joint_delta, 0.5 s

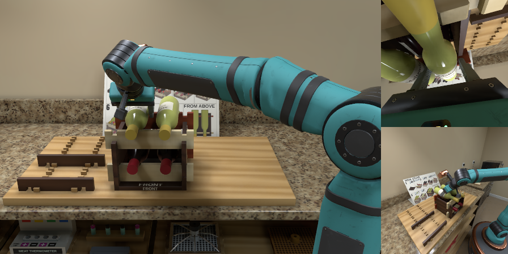R joints -40 -9 100 -34 64 58, 592 294 1092, 64 -12 -76, 18 98 -1, 68. Camera -463 342 1450, 92 -17 -36, -19 -98 0

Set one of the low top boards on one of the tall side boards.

R471546377607654183500
